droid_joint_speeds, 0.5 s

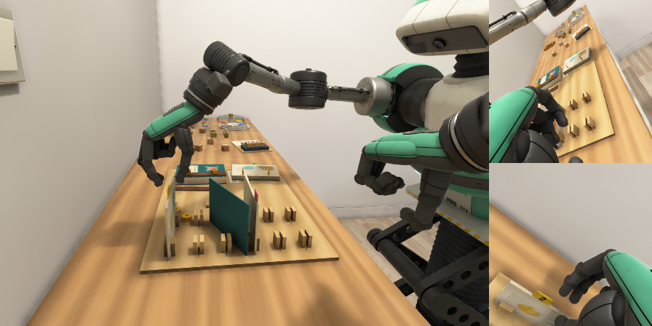R joints 107 0 -78 51 56 -77 50, 700 61 135, -1 -1 -100, 100 3 -1, 21, tips 14 29 125, 24 65 126, 7 64 125, -10 40 66, -21 39 60. L joints 93 97 -67 124 139 -66 -56, 393 239 158, 5 -26 -97, -20 94 -26, 23, tips 17 -20 106, 17 -73 107, 6 -43 74, -10 -40 66, -21 -39 59. Torso joints 148. Base. Camera 626 559 330, -12 -94 -32, -99 11 3

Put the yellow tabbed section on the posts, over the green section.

[0.00, 0.02, -0.08, 0.03, 0.04, 0.05, 0.05, 0.91, 0.002, 0.013, 0.000, 0.000, -0.015, -0.002, 0.000, -0.010, 0.000, 0.000, 0.000, 0.000, 0.000, 0.000, 0.000, 0.01, 0.00, 0.01, 0.00, 0.00, -0.01, 0.00, 0.75, 0.000, 0.000, 0.000, 0.000, 0.000, 0.000, 0.000, 0.000, 0.000, 0.000, 0.000, 0.000, 0.000, 0.000, 0.000, -0.003, 0.000, 0.000, 0.000]
